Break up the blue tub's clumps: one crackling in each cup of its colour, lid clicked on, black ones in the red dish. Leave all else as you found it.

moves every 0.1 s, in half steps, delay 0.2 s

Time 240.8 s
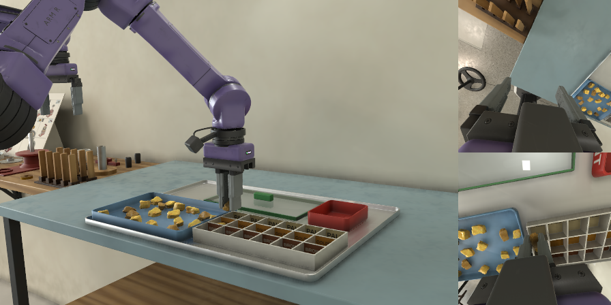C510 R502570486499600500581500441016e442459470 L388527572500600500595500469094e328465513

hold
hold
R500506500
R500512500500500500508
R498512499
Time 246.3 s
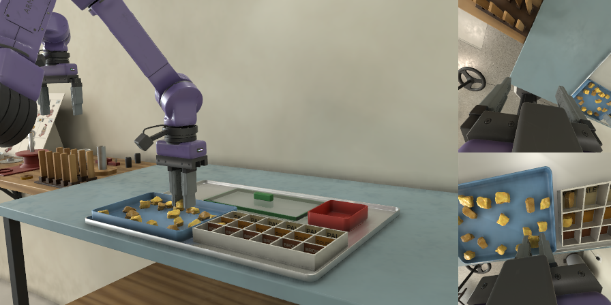C510 R481567482500600501582501443020e433448459 L388527572500600500595500469094e328465513

R540520451
R520512476
hold
hold
hold
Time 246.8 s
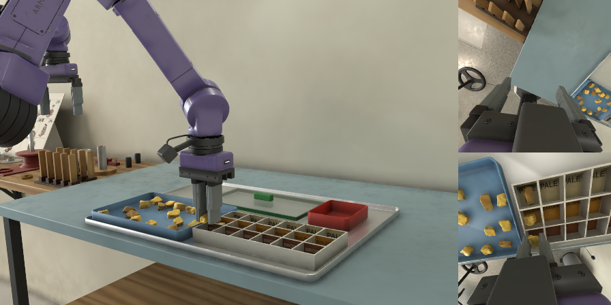C510 R491571469499600500581501442020e441449455 L388527572500600500595500469094e328465513

hold
R500506500
R500512500500500500508
hold
hold
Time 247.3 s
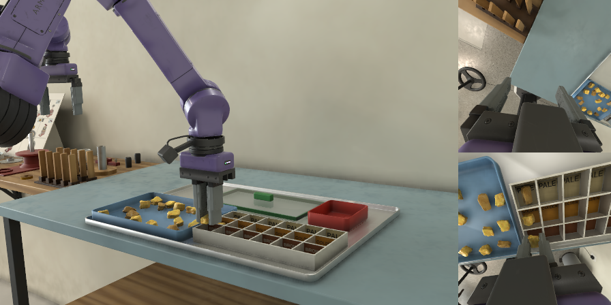C510 R491571469500600500581500442020e442450456 L388527572500600500595500469094e328465513

R500502500
R497498501
R482478508
R463458518500498500504
R434456532
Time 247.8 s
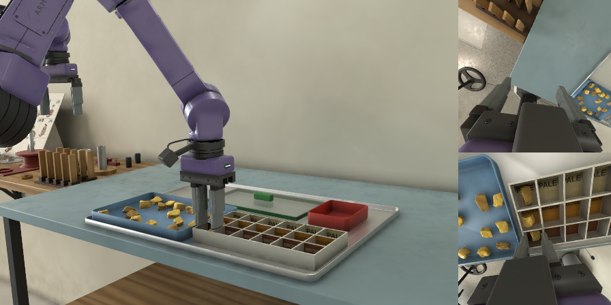C510 R491572469500600500581500442028e442450456 L388527572500600500595500469094e328465513

R410468544500496500505e412478507
R392484552500496500500
R388494555500496500500
R394498551500496500500
R408500544
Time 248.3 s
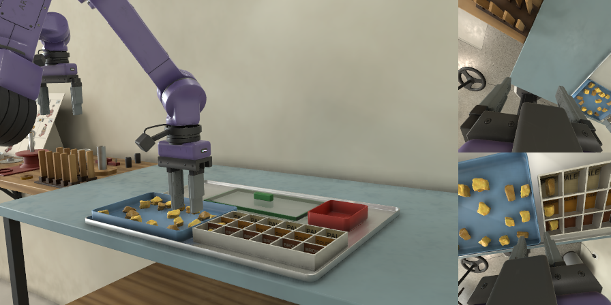C510 R476566477500600500582500443037e425446457 L388527572500600500595500469094e328465513

R437500529
R466500517
hold
hold
hold
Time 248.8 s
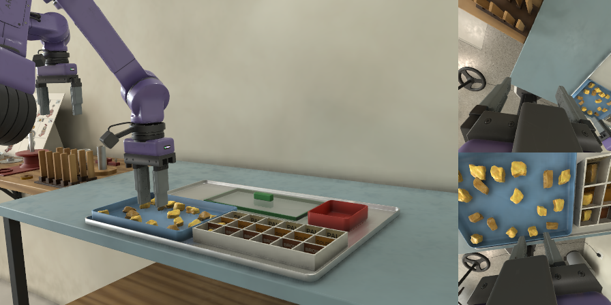C510 R461565484501600500583499444037e416445457 L388527572500600500595500469094e328465513

hold
R500526500
R502552501
R502568501
R502564501500500500497
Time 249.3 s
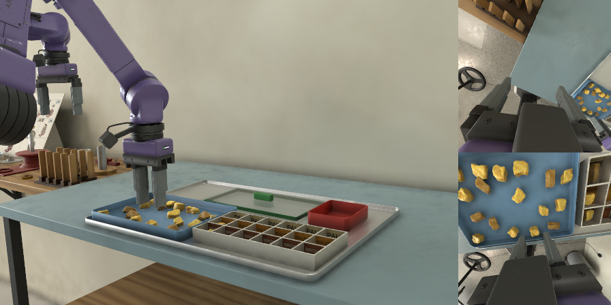C510 R461567484500600500583500444037e419446459 L388527572500600500595500469094e328465513

R500548500500500500496
R498530499500500500497
hold
R500504500500500500497
hold
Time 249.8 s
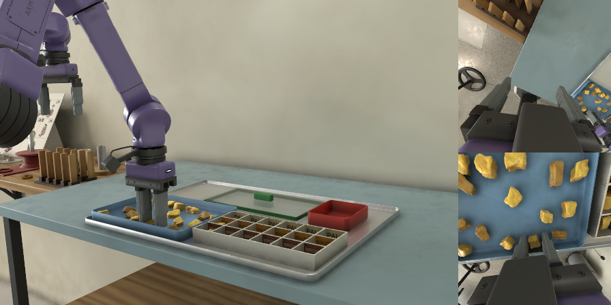C510 R461578484500600500583500445030e427450464 L388527572500600500595500469094e328465513

R500500500500500500497
hold
R500500500500500500497
hold
R500500500500500500497
